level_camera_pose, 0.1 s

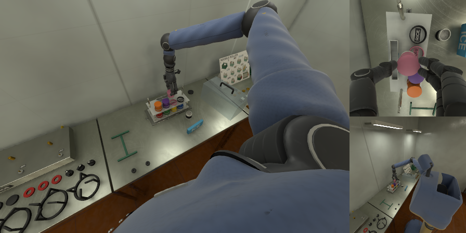R -34 661 771, 0 100 0, 48 0 -88, 50, tips 0 -37 176, 15 35 178, -15 36 178. Base. Head -30 52. Camera 882, 0 79 61, 100 0 0
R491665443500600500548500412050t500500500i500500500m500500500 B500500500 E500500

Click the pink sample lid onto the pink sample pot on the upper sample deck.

R496669438500600499548499412035t500515496i500489497m500488497 E501500
